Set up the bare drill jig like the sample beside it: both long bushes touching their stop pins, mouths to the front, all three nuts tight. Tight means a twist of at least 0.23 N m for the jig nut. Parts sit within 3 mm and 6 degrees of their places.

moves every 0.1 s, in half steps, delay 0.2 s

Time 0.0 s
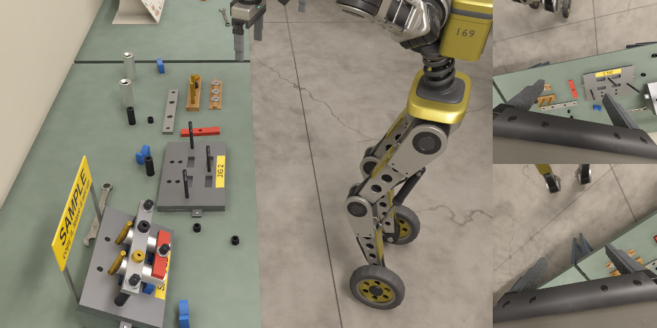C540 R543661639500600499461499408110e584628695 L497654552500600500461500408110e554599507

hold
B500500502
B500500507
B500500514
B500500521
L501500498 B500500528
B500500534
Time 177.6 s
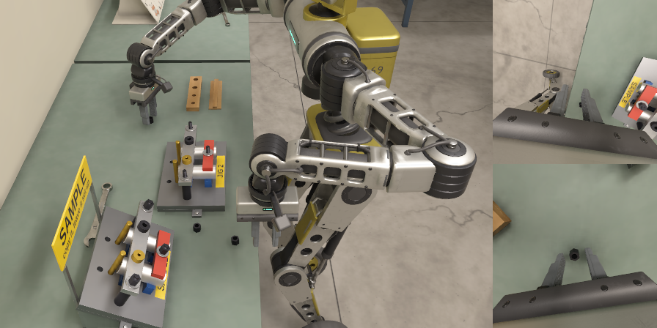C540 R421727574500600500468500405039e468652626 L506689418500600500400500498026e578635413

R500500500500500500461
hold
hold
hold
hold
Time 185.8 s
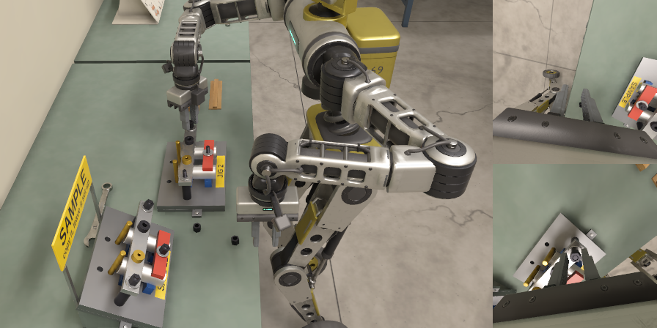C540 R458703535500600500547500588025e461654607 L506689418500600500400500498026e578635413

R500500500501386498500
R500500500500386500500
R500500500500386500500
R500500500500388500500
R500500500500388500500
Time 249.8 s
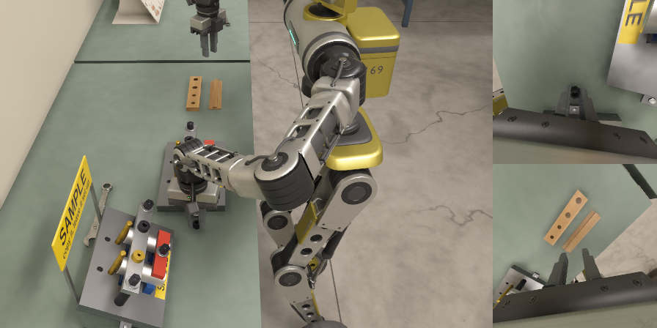C540 R467689610500600500560500580028e515637663 L466723463499600500401499514016e513643414

L485414510499450497500
L475438518500424500500
L471462522500412500500e470484515
L472478520500410500500e468486518
L474488520500410500500
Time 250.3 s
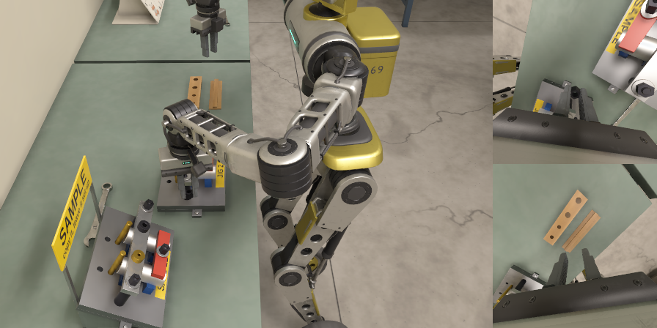C540 R467689610500600500560500580028e515637663 L462701466500600500405500469016e512636414

L476492521500410500500
L479492523500410500500
L484492523500410500500
L491492523500410500500e484490511
Re500500500 L494490522501410503500
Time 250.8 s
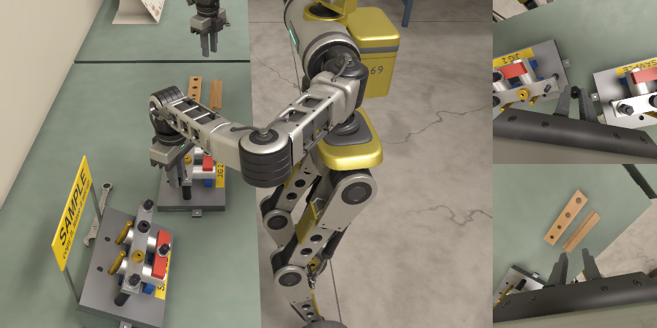C540 R467689610500600500560500580028e515637663 L456698472500600500462500408016e504634419

L497490524500410500500
L503492525500410500500
L508494526500408500500
L511492525500408500500
L513496524500410500500
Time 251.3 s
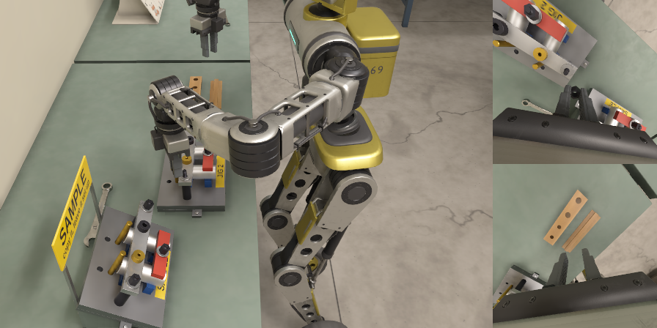C540 R467689610500600500560500580028e515637663 L455695479500600500546500411016e500632422

L511502525500414500500
L508514521500428500500
L507522516502446501500e495504504
Re500500500 L505516508502470501500
L502504501500490500500
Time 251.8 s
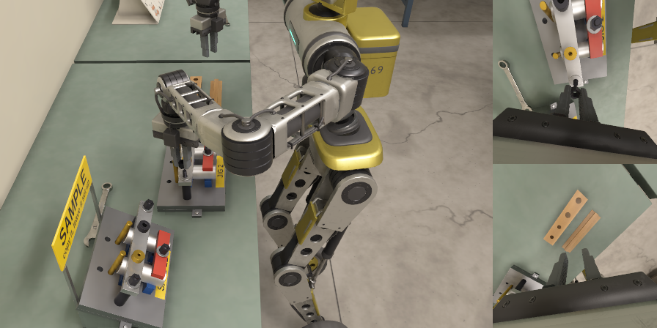C540 R467689610500600500560500580028e515637663 L458697485500600500595500468016e497633424

L500500500
hold
L500500500
L500504500
L500508500
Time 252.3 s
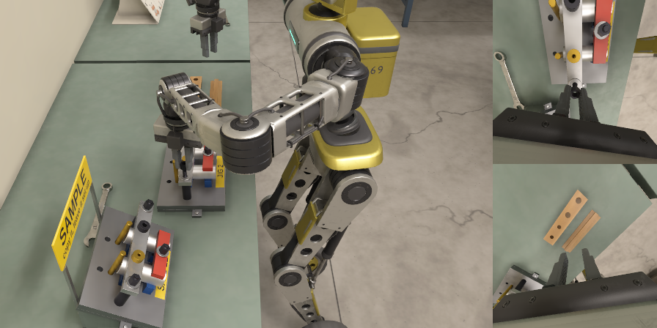C540 R467689610500600500560500580028e515637663 L459698486500600500597500476016e496633425

L500510500
L500510500
L500512500
L499512502
L499510502
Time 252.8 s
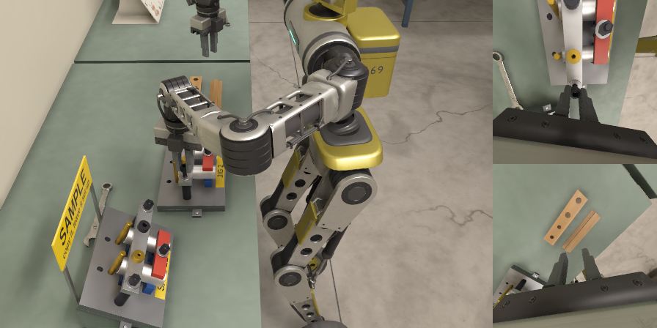C540 R467689610500600500560500580028e515637663 L459700486500600500597500476016e496634425

L500510500
L502510501
hold
L502502501
hold
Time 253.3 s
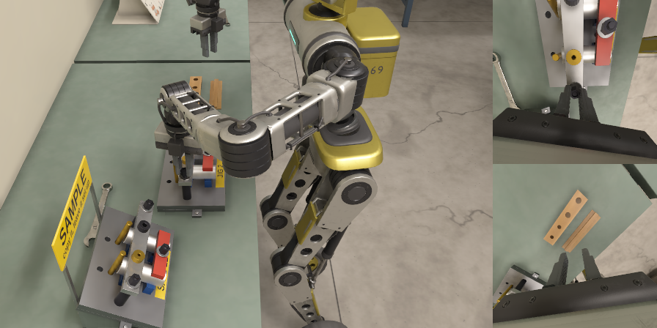C540 R467689610500600500560500580028e515637663 L458703486500600500597500476016e496635425

hold
L502502501500548500500
L502502501500598500500
L502502501500614500500
L502502501500614500500
L502502501500616500500e498494503
L502502501500616500500
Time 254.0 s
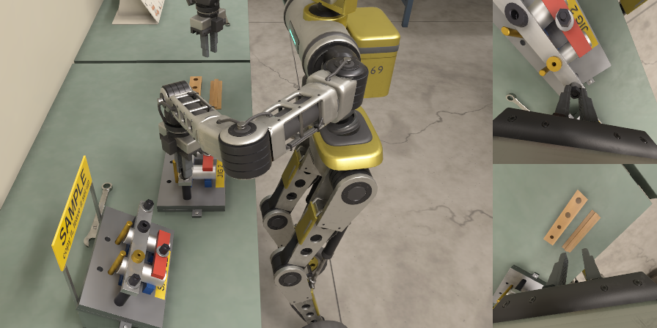C540 R467689610500600500560500580028e515637663 L458703486500600500560500420016e496636425

L502502501500616500500
L502502501500616500500
L502502501500616500500e499494502
L502502501500614500500
L502502501500614500500
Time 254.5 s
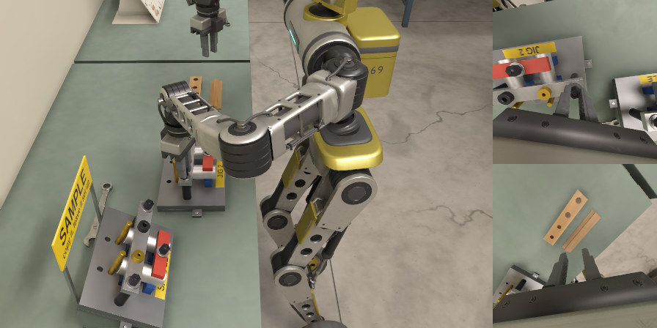C540 R467689610500600500560500580028e515637663 L458703486500600500455500411016e496635425

L502502501500616500500
L500502500500616500500e500496500
L500502500500614500500
L500502500500614500500
L500502500500614500500e500496500
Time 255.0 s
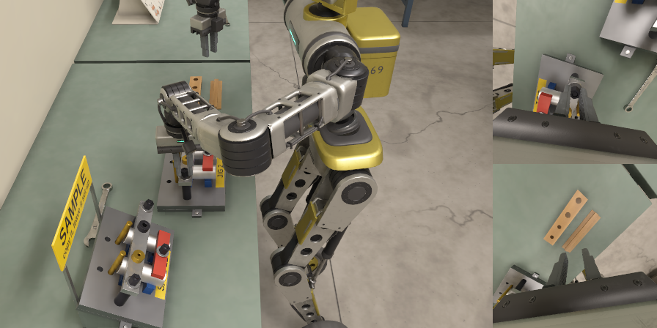C540 R467689610500600500560500580028e515637663 L458703486500600500400500499016e496634425

L500502500500614500500
L500502500500616500500
L500502500500616500500
L500502500500614500500e500494500
L500502500500614500500
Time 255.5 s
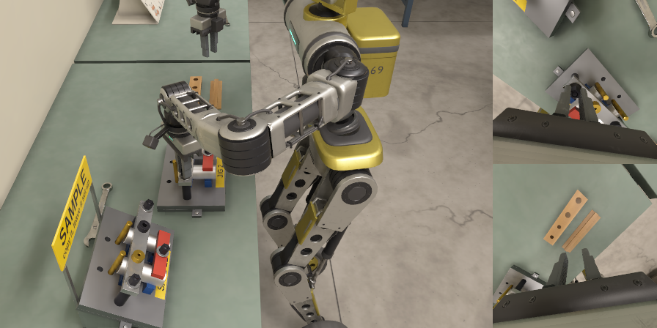C540 R467689610500600500560500580028e515637663 L459703486500600500454500589016e496634425

L500502500500616500500
L500502500500616500500
L500502500500606500500e500496500
L500500500500566500500
hold
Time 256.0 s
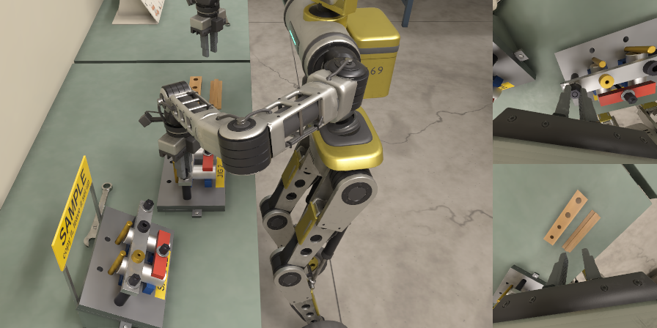C540 R467689610500600500560500580028e515637663 L459703486500600500558500582016e496634426

hold
L500500500500500500500
hold
L500500500500500500514
L500500500500500500509
hold
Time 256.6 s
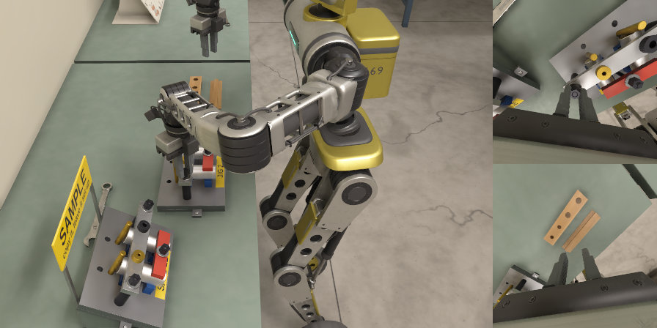C540 R467689610500600500560500580028e515638663 L459703486500600500572500569017e496633426

hold
L500500500500492500500
L500500500500452500500
L500500500500408500500
L500502500500390500500e501498498
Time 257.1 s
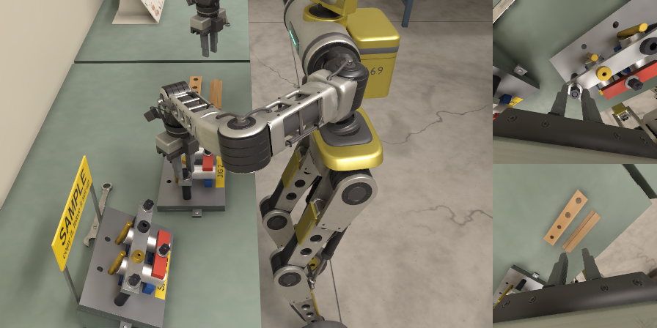C540 R467689610500600500560500580028e515638663 L459703486500600500567500574025e496633426

L500502500500386500500
L500500500500386500500
L500500500500386500500
L500500500500386500500e499498502
L500500500500386500500
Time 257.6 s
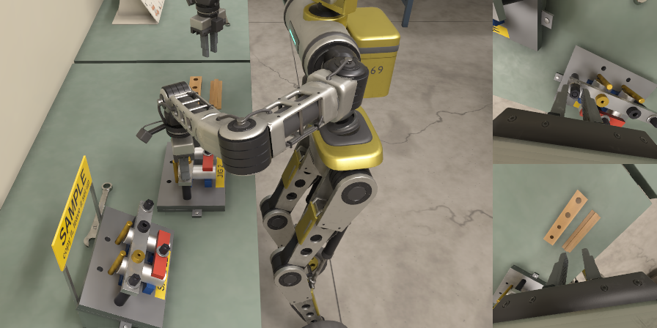C540 R467689610500600500560500580028e515637663 L459703486500600500469500595025e496634425

L500498500500386500500
L500500500498386499500
L500500500498386499500e497500501
Re500498500 L500500500500386500500
L500502500500386500500e499498502
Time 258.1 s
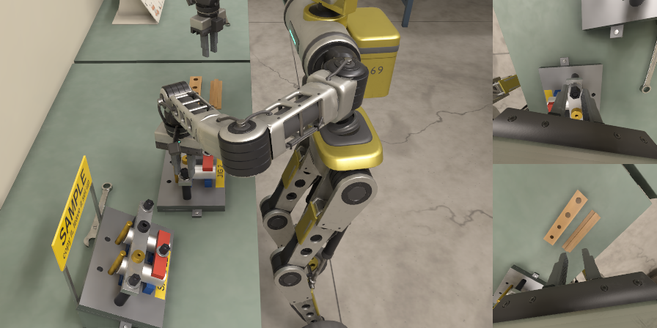C540 R467689610500600500560500580028e515637663 L459703486500600500401500516025e496635425

L500502500500386500500
L499498502499388502500
L500500500500388500500e499500502
L500500500500386500500
L500500500500386500500
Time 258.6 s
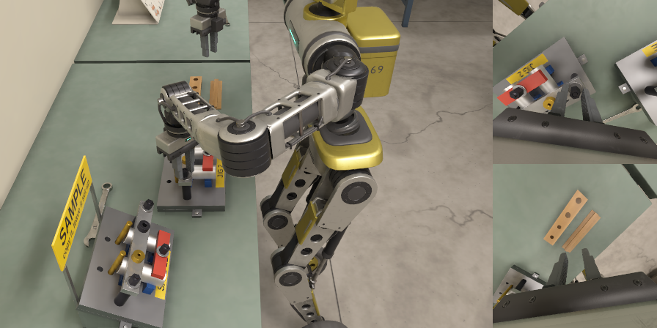C540 R467689610500600500560500580028e515637663 L459703486500600500440500420025e496635425

L502500501500386500500
L501500498500386500500e501500498
L500500500500386500500
L500500500500386500500
Re500502500 L500500500500386500500e501500498
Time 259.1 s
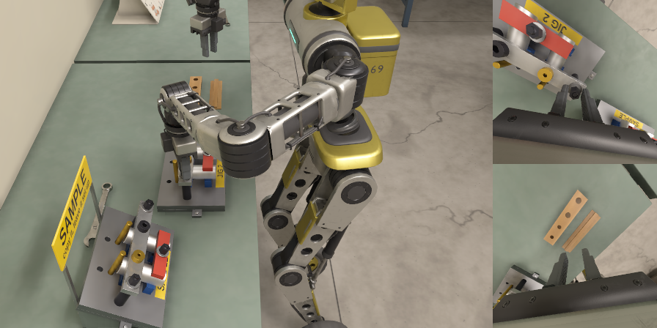C540 R467688610500600500560500580028e515636663 L459703486500600500543500410025e496636425

L500500500499394502475
L500500500499434502500
hold
hold
hold
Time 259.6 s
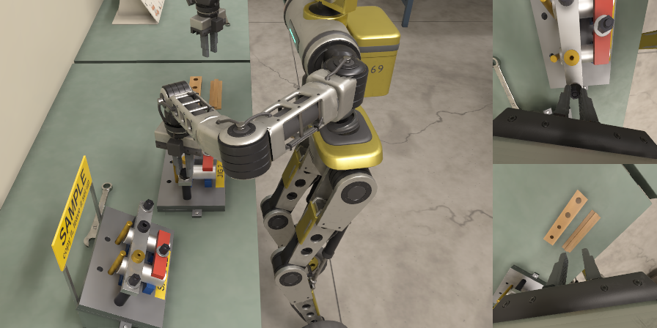C540 R467689610500600500560500580028e515636663 L459703486500600500596500472016e496636425

hold
L500500500500548500500
Re500502500 L500500500500596500500e500494500
L500500500500612500500
L500500500500614500500
L500500500501614498500
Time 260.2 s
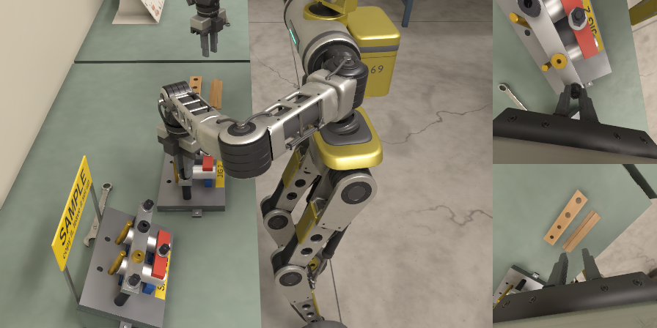C540 R467689610500600500560500580028e515637663 L459703486500600500573500432016e496636425

L500500500500614500500e499494502
L500500500500614500500
L500500500500614500500
L500500500500614500500
Re500502500 L500500500500614500500e498494503
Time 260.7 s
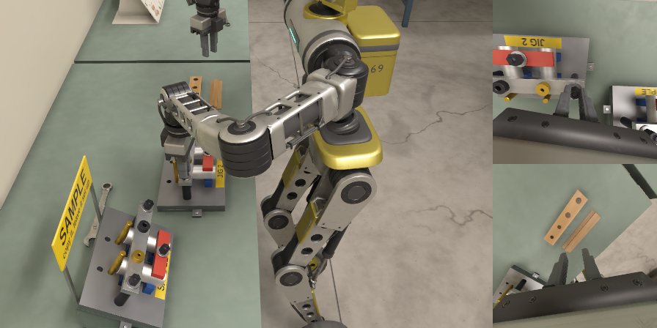C540 R467689610500600500560500580028e515636663 L459703486500600500473500404016e496635425

L500500500500614500500
L500500500500614500500
L500500500500614500500
L500500500500614500500e498494503
L500500500500614500500
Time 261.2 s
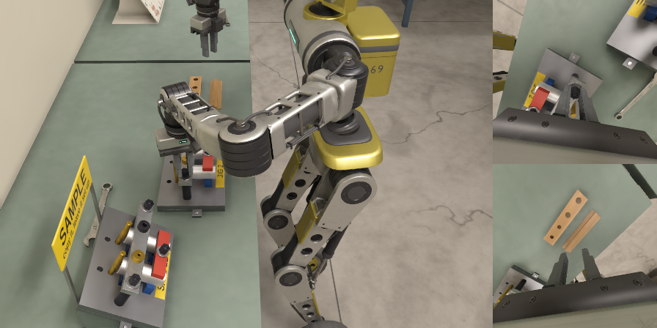C540 R467689610500600500560500580028e515637663 L459703486500600500402500480016e496635425

L500500500500614500500
L500500500500614500500e500496500
L500500500500614500500
L500500500500614500500
L500500500500614500500e500496500
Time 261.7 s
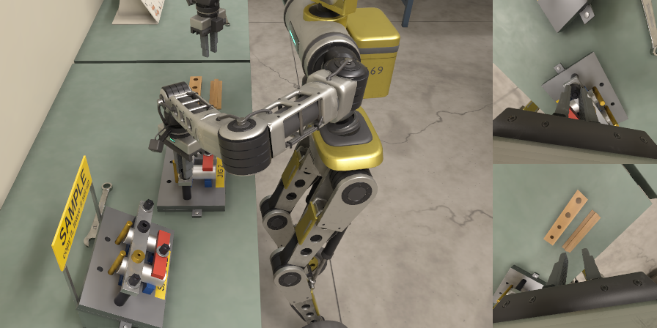C540 R467689610500600500560500580028e515637663 L458704486500600500437500578016e496634425

L500500500500614500500
L500500500500614500500
L500500500500614500500e501496498
L500500500500606500500
L500500500500566500500
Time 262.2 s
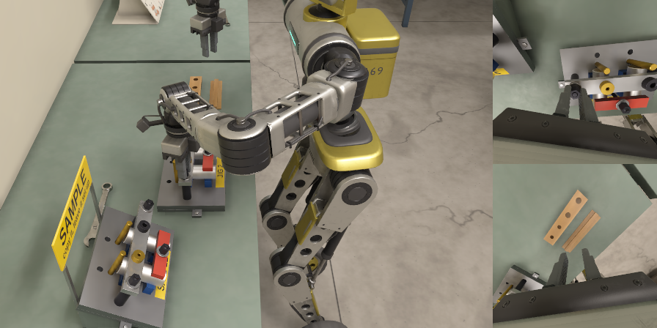C540 R467689610500600500560500580028e515638663 L458704486500600500540500592016e496634426

hold
hold
hold
L500500500500500500515
L500500500500500500509
